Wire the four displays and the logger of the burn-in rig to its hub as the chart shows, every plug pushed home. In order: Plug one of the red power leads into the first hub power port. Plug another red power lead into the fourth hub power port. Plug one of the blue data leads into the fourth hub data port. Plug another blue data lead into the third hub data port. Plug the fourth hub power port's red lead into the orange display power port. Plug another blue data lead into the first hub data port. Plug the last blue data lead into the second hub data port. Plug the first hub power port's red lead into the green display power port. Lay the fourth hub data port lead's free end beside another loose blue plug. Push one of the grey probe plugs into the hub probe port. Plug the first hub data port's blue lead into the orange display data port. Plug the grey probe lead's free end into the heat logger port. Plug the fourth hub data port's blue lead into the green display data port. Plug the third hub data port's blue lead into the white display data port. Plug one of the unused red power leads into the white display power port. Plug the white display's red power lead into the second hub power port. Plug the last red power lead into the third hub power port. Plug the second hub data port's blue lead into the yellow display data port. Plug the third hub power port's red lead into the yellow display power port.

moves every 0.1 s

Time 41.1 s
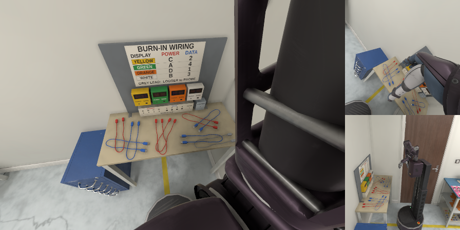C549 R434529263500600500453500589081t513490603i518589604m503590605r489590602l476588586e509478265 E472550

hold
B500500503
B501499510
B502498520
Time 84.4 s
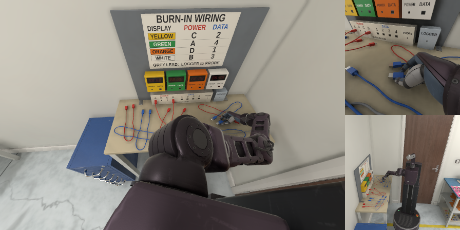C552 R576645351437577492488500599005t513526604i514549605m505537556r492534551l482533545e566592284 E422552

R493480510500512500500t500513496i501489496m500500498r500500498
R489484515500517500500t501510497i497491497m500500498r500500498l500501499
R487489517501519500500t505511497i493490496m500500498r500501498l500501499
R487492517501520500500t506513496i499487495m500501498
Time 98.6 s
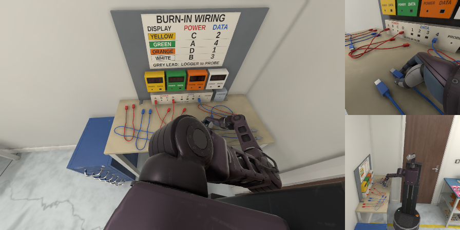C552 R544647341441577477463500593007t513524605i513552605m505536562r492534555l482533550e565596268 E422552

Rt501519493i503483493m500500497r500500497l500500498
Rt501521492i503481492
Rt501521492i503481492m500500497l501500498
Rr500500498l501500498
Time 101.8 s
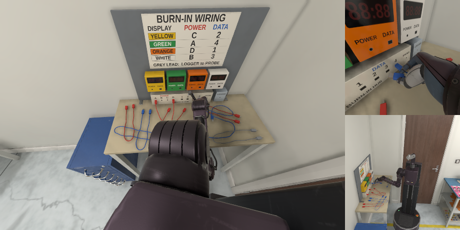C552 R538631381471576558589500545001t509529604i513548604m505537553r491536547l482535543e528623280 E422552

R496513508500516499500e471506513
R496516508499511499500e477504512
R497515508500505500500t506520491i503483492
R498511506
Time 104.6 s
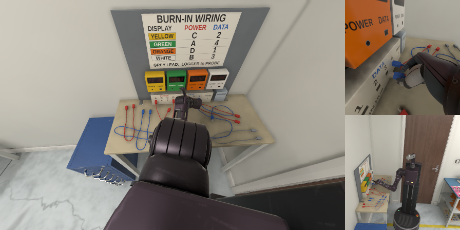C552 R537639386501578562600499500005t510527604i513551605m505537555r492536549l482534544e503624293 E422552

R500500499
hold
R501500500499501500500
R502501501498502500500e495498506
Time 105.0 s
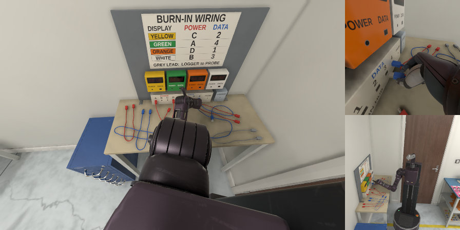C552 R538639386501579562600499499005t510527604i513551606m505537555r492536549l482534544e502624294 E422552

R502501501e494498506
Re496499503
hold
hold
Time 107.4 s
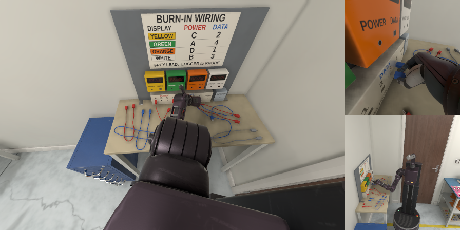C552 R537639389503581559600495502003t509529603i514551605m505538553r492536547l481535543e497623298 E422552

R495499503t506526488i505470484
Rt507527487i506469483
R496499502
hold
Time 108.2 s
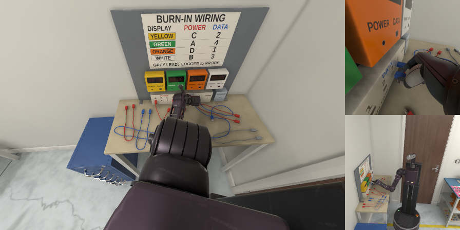C552 R536638390504581559600494502003t511529603i513551605m506538553r492536547l481535543e496622299 E422552

R495499505
hold
R496500503
hold
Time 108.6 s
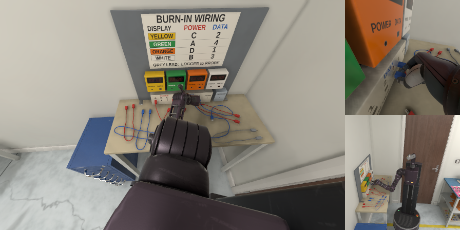C552 R536638391504581559600494501003t510530603i513552605m506538553r492536547l481535543e496622300 E422552

hold
R496500505
R495500506
R494500507
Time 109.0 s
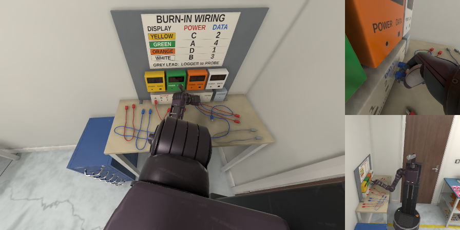C552 R535638392504581559600494501003t510530603i513552606m506538553r492536547l481535543e496622301 E422552

R494500508
R493500509
R493500510
hold
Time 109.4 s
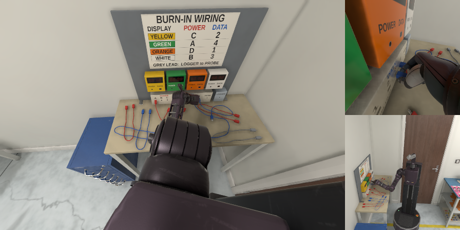C552 R535638393504581559600494501002t507532602i513554606m506538553r492536547l481535543e496621302 E422552

hold
hold
R497500503500499500500t504513495i503482494
R500500500500500500500t500499500i500499500
R500500500t500498500i500502500
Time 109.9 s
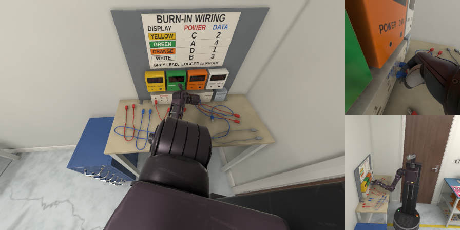C552 R536638392504581558600494501004t506531602i512555606m506538553r492536547l481535543e496621301 E422552

R500500499t500496500i500503499
R501500495501499501500t502493501i500503499m500500502r500500501l500500501
R502501489503498502500t504493501m500499505r500498505l500500503
R502501487504497502500t504495502i500501500m500498506r500499503l501498503
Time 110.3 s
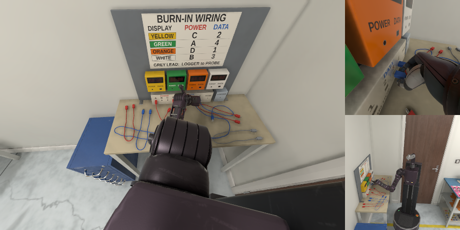C552 R536639390501580561600496503012t509524603i512559605m506537556r492535550l481535545e497622298 E422552

R503501487504497503500t503497501i500499500m500499506r500498505l501498505
R503502488503497503500t502498501i500498500r500499504
R502502489503498502500m500500503r500499504l500500503
R501501493501499501500t501499500
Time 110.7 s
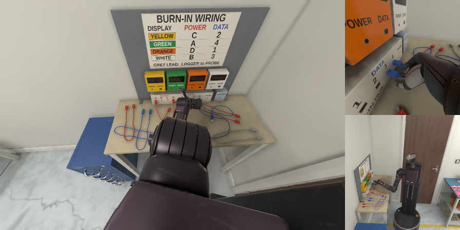C552 R537639385497577564600499506013t512522604i512558605m506536561r492534555l482533549e498624292 E422552

Rt501500500m500500502l500500501
hold
hold
R499498499501500500500
R498498499
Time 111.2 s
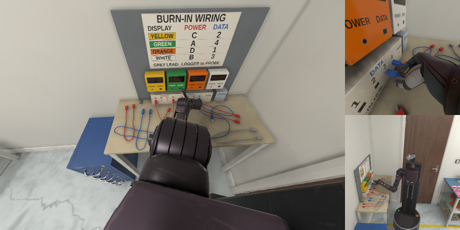C552 R537639385496577564600500506013t512522604i512557605m506536562r492534555l482533550e498625292 E422552

hold
R499499500500499500500
hold
R500499499
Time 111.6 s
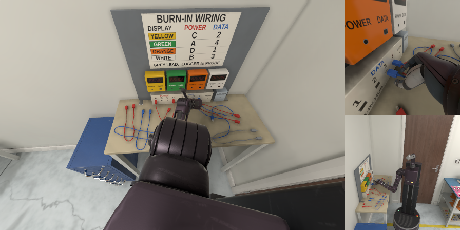C552 R537639385496577564600500507013t512522604i512557605m506536562r492534555l482533550e498625291 E422552

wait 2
Rt500504500i500494500
hold
Rt500504500i500494500
Rt500504500i500495500
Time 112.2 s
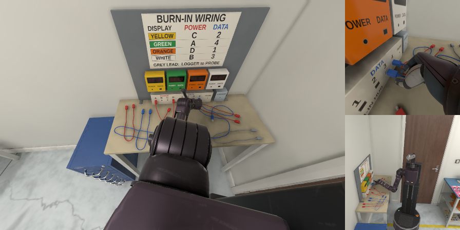C552 R537639385496577564600500507006t512525604i513552606m506537563r492534555l482533550e498625291 E422552

Ri500497500
Rt500504500
Rt501506498i502492497m500500499
Rt500502500i500499500m499500500
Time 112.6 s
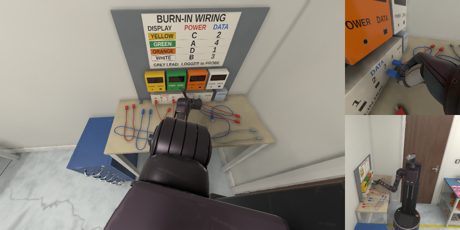C552 R537639385496577564600500507000t513530604i513548605m506537562r492534555l482533550e498625291 E422552

R499500500i500501500
R499499502t500502500i500497499
R499499504t501509497i502489496m500500498r500500498l501500498
R498499504
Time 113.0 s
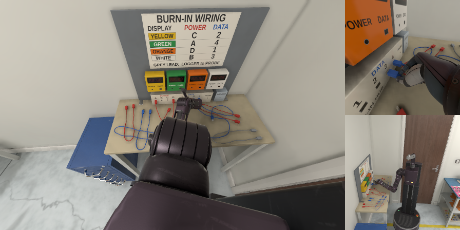C552 R537639386496577564600500507000t512531604i514547605m505537562r492534555l482533549e498625292 E422552

R498499504m501500497r500500497
Rt501507498i501492497m500500497l500500498
Rt501505499i501493498r500500498
Rt501504499i501494498m500500497r500500498l500500498
Ri501495498r500500498l500500498
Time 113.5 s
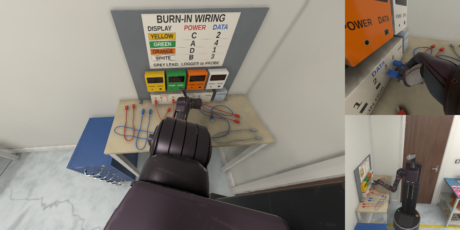C552 R537639387496577564600500507000t512531604i514547605m505537558r492534551l482533546e498624293 E422552

R497500504t501502499i500496499m500500498r500501498l500501499
R496500505t501501500i500497500r500501500
R496500506m500500501l500500501
R496500507i501496499r500500501
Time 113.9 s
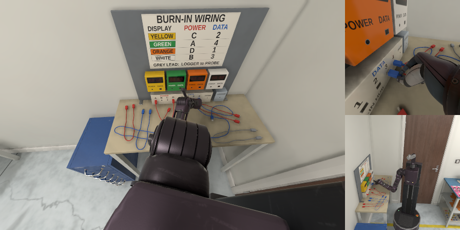C552 R537639387496577564600500506000t511531604i513548606m505537556r492534550l482534545e498624294 E422552

R496500507i501497499m500500502r500500501l500500501
Rt501500500m500500502r500500502l500500501
Rl500500502
Rt501499500i500497499
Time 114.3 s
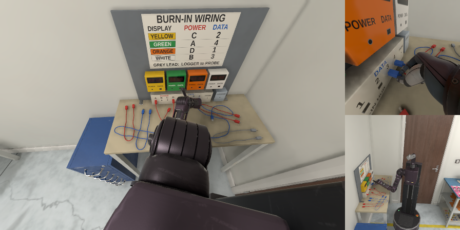C552 R536639388496577564600500506000t512531604i513548606m505537559r492534552l482533547e498624294 E422552

Rm500500501r500500501
R498499503i500499500
R499499501t500501500i500500501m500500499r500500499l500500499
R499499500500500500500t500498500i500502500m500500499r500500499
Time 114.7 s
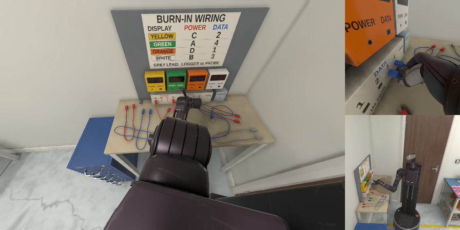C552 R537639387496577564600500507000t512531604i513549606m505537559r492534552l482533548e498624294 E422552

R499499500t500496500i500504499
R499495498t500489500i499512499m500500501r500500501l500500501
R499486493t500491500i499513499m500500502r500500502
R495480486501504500500l501499502
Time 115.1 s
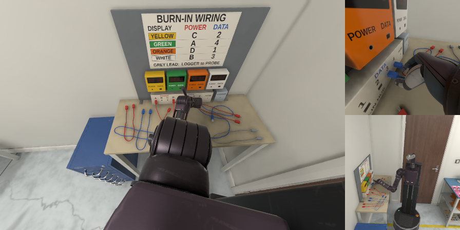C552 R537635385496577564600500506014t512522604i512560605m505537560r492534553l482533548e498624293 E422552

R487479481502510500500t501497501i500502500m500500502r500500502e464495498
R479484480503515500500i500498500l500500501e444489500
R475489482503517500500m500500502l500500501e440484501
R474493483502518499500i500498500e443480500
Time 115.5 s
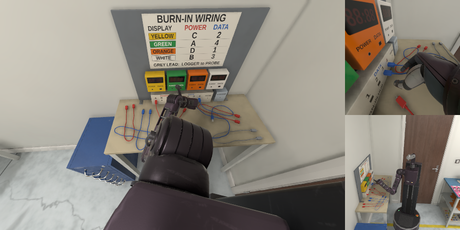C552 R529629378510574566599500485016t513520605i512560605m505537562r492534555l482533550e479621292 E422552

R474494483502519499500e451479498
R474497483503519499500e462481495
R475500483503518499500e468483494
R478510485503516499500e472483494
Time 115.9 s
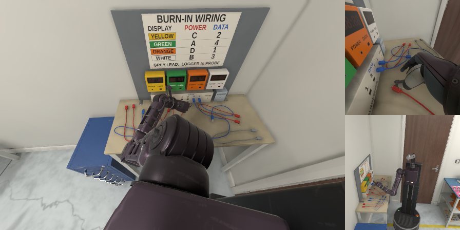C552 R519629371528572564592500460016t513520605i513559605m505537562r492534555l482533550e462613290 E422552

R483524489502512499500e484491494
R489529494501507499500
R496525497
R500516498500501500500
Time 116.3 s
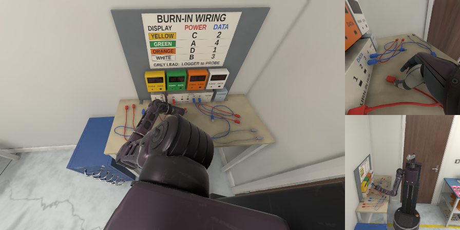C552 R516639369534570562588500452016t513520605i513559605m505537562r492534555l482533550e459611288 E422552

hold
hold
hold
hold
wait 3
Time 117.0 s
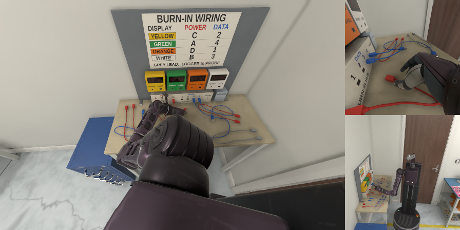C552 R516640369534571562588500452016t513520605i513559605m505537562r492534555l482533550e459612288 E422552

R503503505
R506508510499499501500
R508512513
R508513512
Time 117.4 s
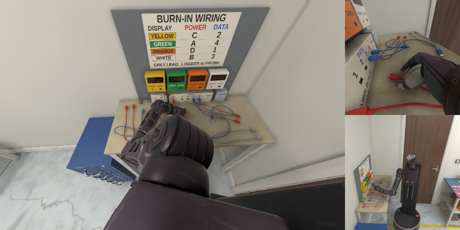C552 R518644373533571562588500453016t513520605i513559605m505537562r492534555l482533550e462612291 E422552

R505511508
R502509504
R501505501
hold
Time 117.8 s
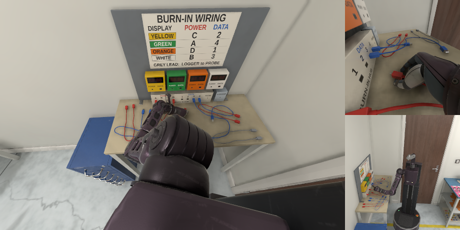C552 R519647375533571562588500453016t514520605i513559605m505537562r492534555l482533550e465613294 E422552

Rt499500499
hold
Rt499506499i500496500
Rt499504500
Rt499504500
Rt499503500i500495500
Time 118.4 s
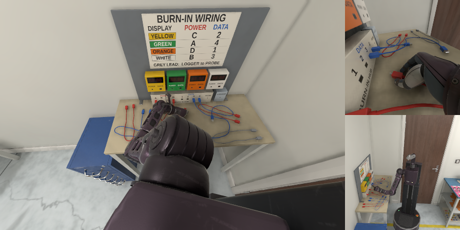C552 R519647375533571562588500452011t513523604i513556605m505537562r492534555l482533550e465613294 E422552

Rt499503500
R500500499t499504500i500495500
Rt499504500i500494500
Rt499504500i500494500
